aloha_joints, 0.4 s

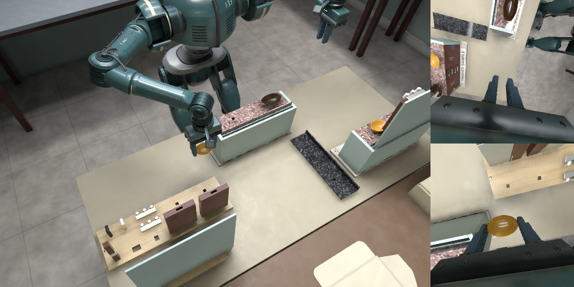R joints 106 46 -112 96 -80 79 -133, 489 -235 174, 1 0 -100, 0 -100 0, 63. L joints 126 58 -96 103 115 -109 -41, 397 282 381, 0 0 -100, -100 0 0, 18. Torso joints 383. Base. Camera 1047 -494 1039, -52 28 -81, 48 88 0
[2.203, 1.010, -1.683, 1.805, 2.006, -1.902, -0.720, 0.16, 1.854, 0.797, -1.948, 1.676, -1.398, 1.379, -2.315, 0.57, 0.383, 0.000, 0.000, 0.000]

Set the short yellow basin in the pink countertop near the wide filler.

[2.205, 1.009, -1.682, 1.801, 2.007, -1.905, -0.722, 0.16, 1.979, 0.744, -1.900, 1.912, -1.306, 1.435, -2.041, 0.52, 0.382, 0.000, 0.000, 0.000]
